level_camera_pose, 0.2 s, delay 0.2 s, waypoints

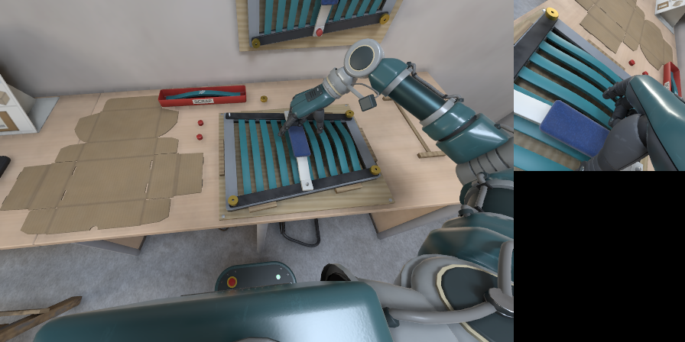R 126 437 381, 0 100 -1, -100 0 -10, 71, tips 15 -12 123, 15 106 124, 6 43 78, -10 40 66, -22 39 60. Base. Head -6 60. Camera 533, 0 87 49, 100 0 0
R532609345500600499400500490071t500500500i500500500m500500500r500500500l500500500 B500500500 E500500

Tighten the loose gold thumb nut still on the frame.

R536608348500600499401500490051t500515501i500484502m500500496r500500499 E501498
